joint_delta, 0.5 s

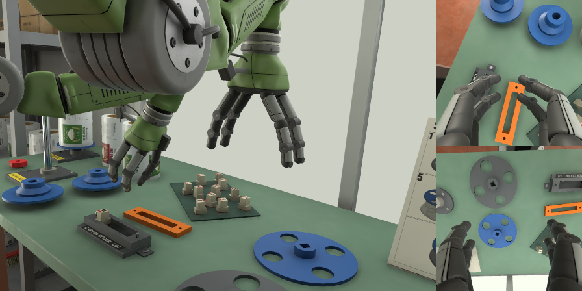R joints -14 -51 92 76 111 158 35, 366 -127 214, 0 0 -100, 0 100 0, 126, tips 18 -74 147, 18 74 147, -18 74 147, -18 -74 147. L joints -23 -33 58 77 87 162 -39, 341 175 94, -14 40 -91, 95 31 0, 29, tips 18 22 146, 18 -22 147, -18 -22 147, -18 23 146. Torso joints 784. Base. Camera -105 -446 335, 75 63 -21, 65 -76 5

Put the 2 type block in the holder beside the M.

R500499501501500500500500r500500500 L608933280224561525734499t500500500i500500500m500501499r500499499 B500500500
